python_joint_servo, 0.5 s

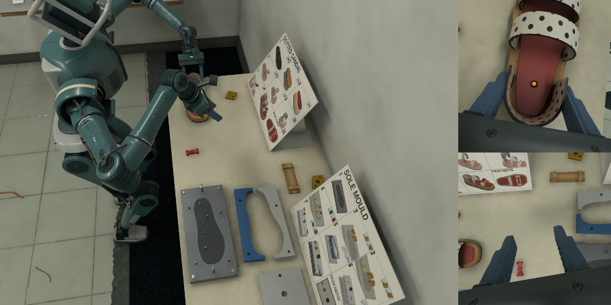R joints 111 71 -83 121 -93 82 40, 459 -276 333, 56 11 -82, 21 -98 1, 48. L joints 84 62 -106 107 -68 48 -59, 423 181 60, 2 -57 -82, -100 -1 -1, 64. Torso joints 378. Base. Camera 346 -1122 1251, 11 59 -80, 99 -16 2
right.servo_j([1.945, 1.237, -1.456, 2.114, -1.618, 1.440, 0.690])
right.gripper.move(0.048)
left.servo_j([1.474, 1.076, -1.850, 1.864, -1.190, 0.830, -1.025])
left.gripper.move(0.064)
torso.move(0.378)
base.move(0.000, 0.000, 0.000)

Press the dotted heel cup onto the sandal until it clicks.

right.servo_j([1.944, 1.234, -1.457, 2.110, -1.619, 1.439, 0.690])
left.servo_j([1.439, 1.066, -1.853, 1.843, -1.192, 0.800, -1.054])
left.gripper.move(0.054)
